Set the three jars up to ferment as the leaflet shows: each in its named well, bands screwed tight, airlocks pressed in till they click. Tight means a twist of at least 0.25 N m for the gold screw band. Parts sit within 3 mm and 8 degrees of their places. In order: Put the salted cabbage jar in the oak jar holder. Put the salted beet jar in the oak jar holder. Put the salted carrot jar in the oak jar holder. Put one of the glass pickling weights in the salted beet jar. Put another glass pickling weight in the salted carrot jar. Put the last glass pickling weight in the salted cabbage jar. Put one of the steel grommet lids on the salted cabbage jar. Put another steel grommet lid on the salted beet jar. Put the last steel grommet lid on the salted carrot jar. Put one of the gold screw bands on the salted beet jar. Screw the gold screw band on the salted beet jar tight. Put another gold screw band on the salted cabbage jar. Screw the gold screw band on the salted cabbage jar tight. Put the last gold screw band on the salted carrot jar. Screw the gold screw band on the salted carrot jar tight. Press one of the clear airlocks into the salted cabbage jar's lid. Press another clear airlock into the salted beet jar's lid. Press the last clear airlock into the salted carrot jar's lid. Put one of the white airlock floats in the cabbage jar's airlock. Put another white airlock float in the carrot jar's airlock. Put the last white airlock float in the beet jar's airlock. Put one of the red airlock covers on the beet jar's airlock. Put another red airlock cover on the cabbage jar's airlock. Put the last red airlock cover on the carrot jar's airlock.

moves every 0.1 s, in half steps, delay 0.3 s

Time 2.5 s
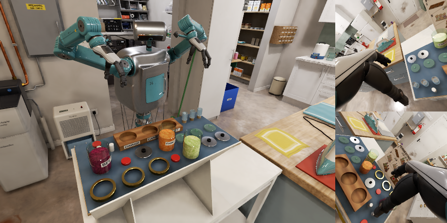C529 R448560424500600500580500439096t515488623i521606624m504606625e374540476 L543556492500600500421500561096t515512623i521394624m504394625e554527572

hold
R500494500e498506492 L498494500e504506494
R498480502e497510478 L498478502e509512484
R496464502e498502470 L498462502e507508480
R498450502e502490470 L498452500e501500478
R500446500e506482472 L498448500e495494478
R502452498500500500500e505478476 L500452500e495492482
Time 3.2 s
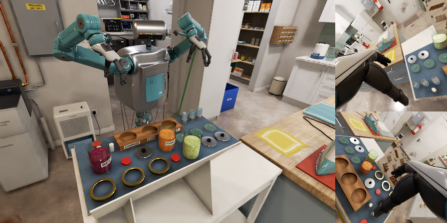C529 R447557424500600500580500439096t515488623i521606624m504606625e374541474 L543553493500600500421500561096t515512623i521394624m504394625e555528570

R502458498e505478478 L502458498e495492484
R502466500e503480482 L502468498e497496484
R502482498e503492484 L502484498e499510482
Re505502488 Le499516486
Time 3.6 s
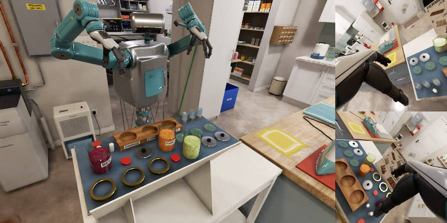C529 R447545424500600500580500439096t515488623i521606624m504606625e375536467 L543541493500600500421500561096t515512623i521394624m504394625e554526565

L502502498
R500500500
hold
hold
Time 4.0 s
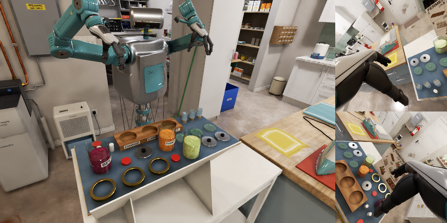C529 R448543424500600500580500440096t515488623i521606624m504606625e376535464 L543539492500600500421500561096t515512623i521394624m504394625e553528563

L500500500 B500499499
B503492491
B508480477
B512466462
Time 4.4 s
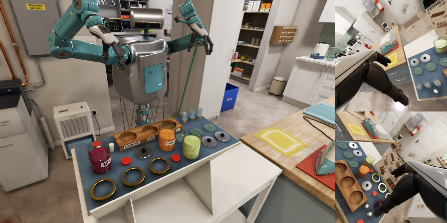C529 R448543424500600500580500439096t515488623i521606624m504606625e375536464 L543539492500600500421500561096t515512623i521394624m504394625e553528562

B515456450
B517449442
B518445438
B517445439
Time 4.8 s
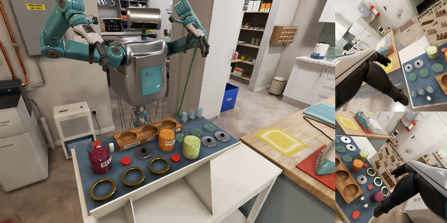C529 R432542414500600500574500433096t515488623i521606624m504606625e366536461 L533539474500600500426500567096t515512623i521394624m504394625e550528547

B516450443
B514458451
B511468463
B507480477
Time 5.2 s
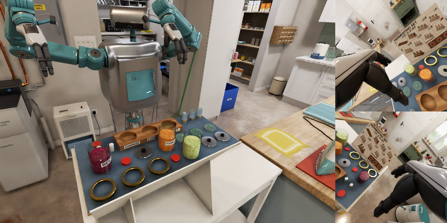C529 R388543396500600500558500419096t515488623i521606624m504606625e331536456 L499539433500600500442500581096t515512623i521394624m504394625e530528498

hold
hold
hold
hold
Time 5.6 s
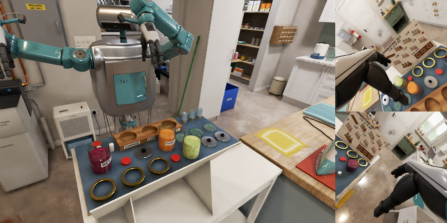C529 R371543391501600500552500414096t515488623i521606624m504606625e320536456 L484539420500600500449500586096t515512623i521394624m504394625e521528482

hold
hold
hold
L504502500500498500500
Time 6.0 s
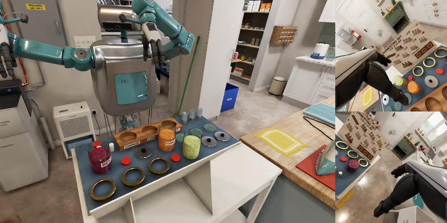C529 R372543392500600500552500415096t515488623i521606624m504606625e320536456 L486539421500600500448500586096t515512623i521394624m504394625e521528483

L512510495500488500500e504494504
L525524489500478500500e511490511
L547548485500474500500e525494515
L563574480500474500500e539506520
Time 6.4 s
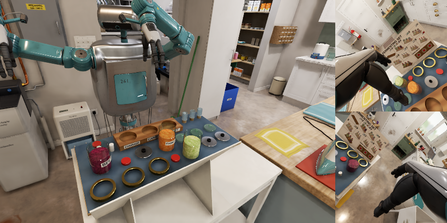C529 R372543392500600500552500414096t515488623i521606624m504606625e320536456 L486539421500600500447500585096t515512623i521394624m504394625e521528482

L569588478500476500500e541506522
L567590478500480500500e535506520
L565588478500482500500e531520514
L565590478500482500500e528536506
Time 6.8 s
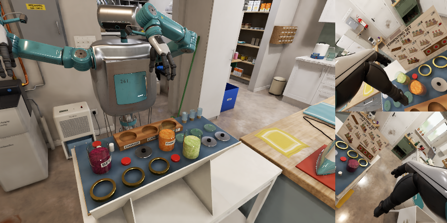C529 R372543392500600500552500414096t515488623i521606624m504606625e320536456 L499554416500600500431500572096t515512623i521394624m504394625e528528486

L567592478498482500500
L565592478498482500500
L563594478500482500500
L561592478500482500500
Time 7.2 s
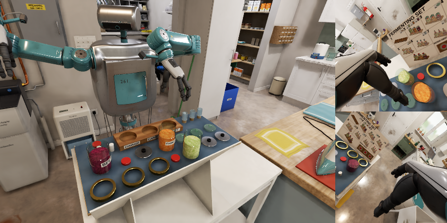C529 R372543392500600500552500414096t515488623i521606624m504606625e320536456 L513573412500600500422500562096t515512623i521394624m504394625e534535488

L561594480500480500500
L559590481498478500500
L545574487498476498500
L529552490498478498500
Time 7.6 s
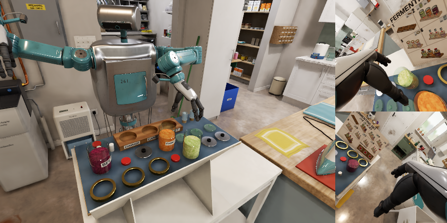C529 R372543392500600500552500414096t515488623i521606624m504606625e320536456 L526593407499600501414499550096t515512623i521394624m504394625e536546486

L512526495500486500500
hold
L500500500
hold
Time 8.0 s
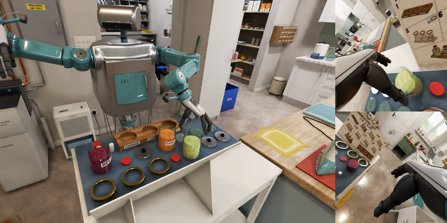C529 R372543392500600500552500414096t515488623i521606624m504606625e320536456 L533605404500600500407500538096t515512623i521394624m504394625e534553484

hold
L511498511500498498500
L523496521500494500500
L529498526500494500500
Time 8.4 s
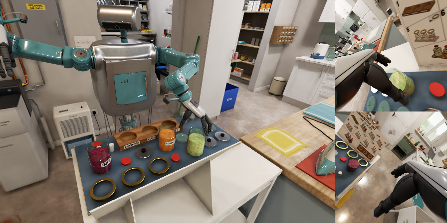C529 R372543392500600500552500414096t515488623i521606624m504606625e320536456 L533605404500600500407499537096t515512623i521394624m504394625e533553484

L527502524500494500500
L515502513500496500500
L504502504
hold
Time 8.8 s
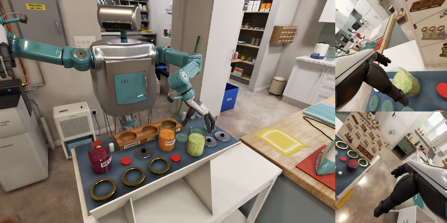C529 R372543392500600500552500414096t515488623i521606624m504606625e320536456 L538605408500600500406500534096t515512623i521394624m504394625e537553486

L500500500
hold
L500506500
L500518500
L500532500
L500540498
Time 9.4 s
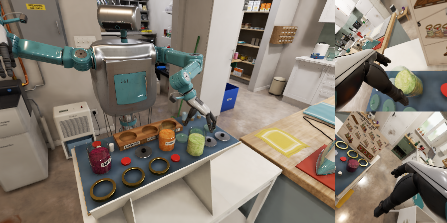C529 R372543392500600500552500414096t515488623i521606624m504606625e320536456 L539605409500600500405500532096t515512623i521394624m504394625e538554488

L500540500
L498534500
L498524500
hold
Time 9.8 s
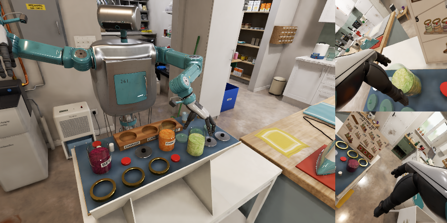C529 R372543392500600500552500414096t515488623i521606624m504606625e320536456 L539611409500600500405500532096t515512623i521394624m504394625e538557487

L500502500
hold
hold
Lt500495501i500505501m500506500
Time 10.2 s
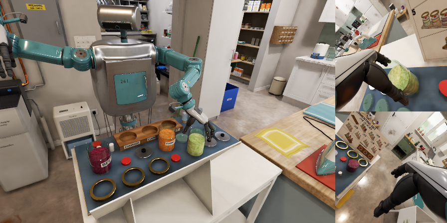C529 R372543392500600500552500414096t515488623i521606624m504606625e320536456 L539616409500600500405500532096t515512623i521394624m504394625e538560487

Lt500489501i500511501m500511500
Lt500489501i500512501m500512500
Lt500488500i500512500m500512500
Lt500488500i500511500m500512500
Lt500492501i500504501m500501500
